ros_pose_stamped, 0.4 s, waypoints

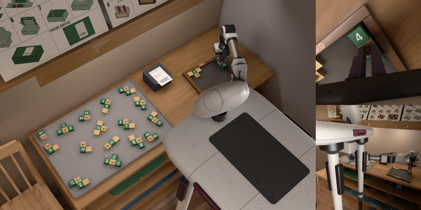R 619 -569 57, 0 1 -100, -48 -88 0, 11. Base. Camera -222 616 1593, 44 -37 -82, -62 -78 3
pose: {position: {x: 0.6194, y: -0.5686, z: 0.0573}, orientation: {x: -0.969, y: 0.245, z: 0.001, w: 0.002}}
gripper: {position: 0.0106}
base: {forward: 0.0000, left: 0.0000, turn_left: 0.000}

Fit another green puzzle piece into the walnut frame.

pose: {position: {x: 0.6210, y: -0.5709, z: 0.0414}, orientation: {x: -0.969, y: 0.246, z: 0.001, w: 0.002}}
gripper: {position: 0.0000}
base: {forward: 0.0000, left: -0.0001, turn_left: 0.000}
